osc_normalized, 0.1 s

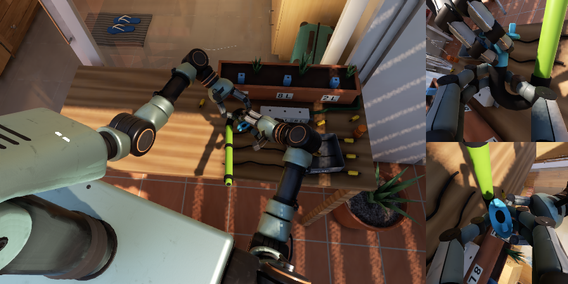R 537 -53 131, 27 77 -57, 18 54 82, 17, tips 0 -14 144, 12 17 146, -12 22 146. L 574 -36 118, -21 -80 -57, -53 58 -62, 18, tips 0 18 144, 12 -18 146, -12 -16 145. Base. Camera 88 -165 935, 39 20 -90, 38 -92 -5

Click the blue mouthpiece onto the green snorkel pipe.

[0.000, 0.000, 0.000, 0.000, 0.000, 0.000, 0.89, 0.000, -0.088, 0.038, 0.000, 0.075, 0.025, 0.000, 0.081, 0.025, 0.000, 0.000, 0.000, 0.000, 0.000, 0.000, 0.94, 0.000, 0.000, 0.000, 0.000, 0.000, 0.000, 0.000, 0.000, 0.000, 0.000, 0.000, 0.000]
